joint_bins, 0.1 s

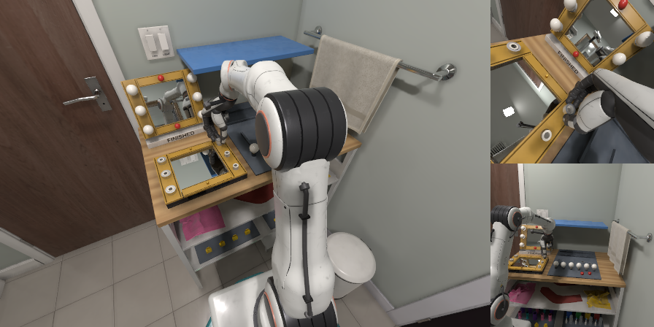R joints 5 18 89 3 59 -55, 683 9 69, -14 -7 -99, 89 43 -16, 26, tips 21 43 176, 34 90 178, 9 91 178, -14 61 81, -31 59 73. Torso joints 335. Base. Head -20 45. Camera 19 129 584, 67 -24 -71, -34 -94 0

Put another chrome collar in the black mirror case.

131 124 137 143 118 120 20 128 128 128 128 128 128 128 128 128 128 128 128 128 128 128 128 128 128 128 128 128
